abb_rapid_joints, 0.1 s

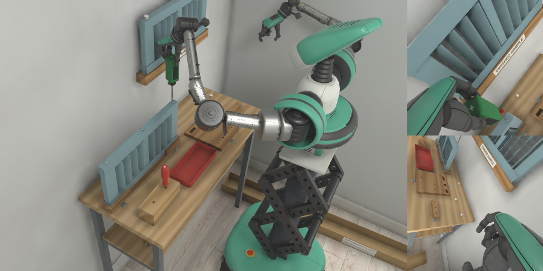R joints 86 96 -71 93 -61 77 131, 402 -479 317, 0 -1 -100, 70 71 0, 41, tips 16 9 116, 15 85 118, 6 43 74, -9 40 66, -21 39 59. L joints 94 35 -52 82 70 -96 21, 565 154 459, -3 1 -100, -94 33 3, 36, tips 14 -24 128, 25 -75 127, 4 -76 127, -10 -40 66, -22 -40 59. Torso joints 329. Base. Camera -174 1272 1291, 34 -65 -68, -86 -50 6
T_ROB_R: MoveAbsJ [86.3,96.5,-71.3,92.8,-61.1,77.3,130.8], vmax, fine, tool0;
T_ROB_R: g_MoveTo 40.5;
T_ROB_R: Set_thumb [15.5,8.6,116.3];
T_ROB_R: Set_index [15.1,84.9,117.7];
T_ROB_R: Set_middle [6.0,43.4,74.2];
T_ROB_R: Set_ring [-9.4,40.4,65.6];
T_ROB_R: Set_little [-21.4,38.8,59.1];
T_ROB_L: MoveAbsJ [93.9,34.5,-51.9,82.4,69.8,-96.2,21.2], vmax, fine, tool0;
T_ROB_L: g_MoveTo 36.2;
T_ROB_L: Set_thumb [13.6,-24.2,127.6];
T_ROB_L: Set_index [25.2,-75.3,126.8];
T_ROB_L: Set_middle [3.8,-75.6,126.8];
T_ROB_L: Set_ring [-10.0,-40.2,66.1];
T_ROB_L: Set_little [-21.7,-39.5,59.4];
Set_torso [329.3];
Set_base [0.0,0.0,0.0];

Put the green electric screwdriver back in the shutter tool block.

T_ROB_R: MoveAbsJ [86.2,96.5,-71.3,92.8,-61.1,77.2,130.8], vmax, fine, tool0;
T_ROB_R: g_MoveTo 40.3;
T_ROB_R: Set_middle [6.0,43.4,74.3];
T_ROB_R: Set_ring [-9.5,40.5,65.6];
T_ROB_R: Set_little [-21.3,38.8,59.2];
T_ROB_L: MoveAbsJ [94.2,34.3,-51.9,82.1,69.9,-96.5,21.0], vmax, fine, tool0;
T_ROB_L: g_MoveTo 21.2;
T_ROB_L: Set_thumb [15.0,-53.3,120.7];
T_ROB_L: Set_index [23.8,-59.8,123.8];
T_ROB_L: Set_middle [3.4,-61.6,123.0];
T_ROB_L: Set_ring [-10.1,-40.3,66.2];
T_ROB_L: Set_little [-21.5,-39.5,59.4];
Set_base [0.0,0.1,0.0];
